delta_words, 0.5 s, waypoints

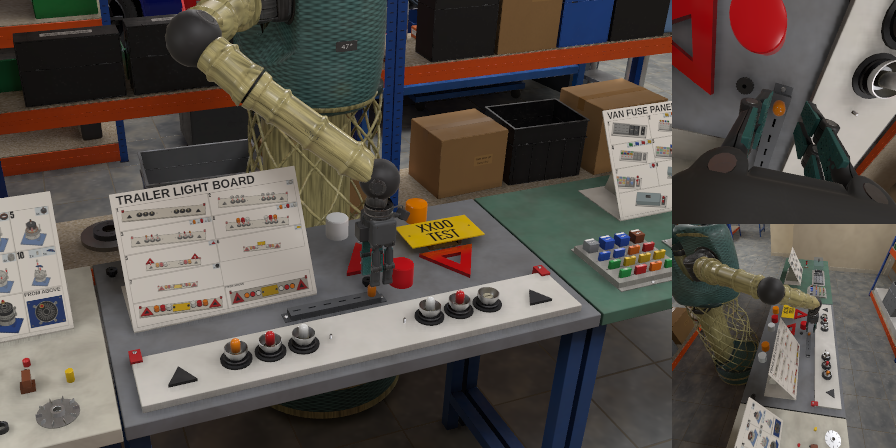R 97 978 1528, 0 100 -1, 35 -1 -94, 40. Base. Camera 1058, 0 49 87, 100 -1 0

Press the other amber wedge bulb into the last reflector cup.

R left 8 down 4 away 3 tipaway 0 close 1 B500500500
